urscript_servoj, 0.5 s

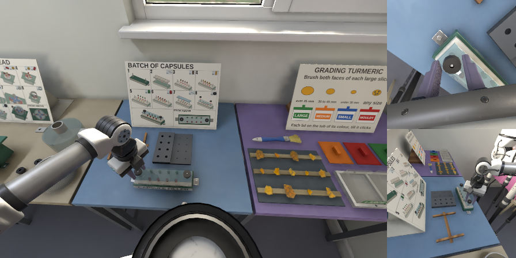R joints -107 99 94 136 86 81 95, 497 214 74, 0 0 -100, 84 -54 0, 34. Torso joints 618. Base. Camera 248 4 606, 65 3 -76, 5 -100 0
servoj([-1.8760, 1.7319, 1.6372, 2.3753, 1.5075, 1.4109, 1.6537])
rq_move(176)
set_torso([0.618])
set_base([0.000, 0.000, 0.0000])

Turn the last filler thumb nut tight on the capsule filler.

servoj([-1.8728, 1.7658, 1.6491, 2.3728, 1.4888, 1.3803, 0.5121])
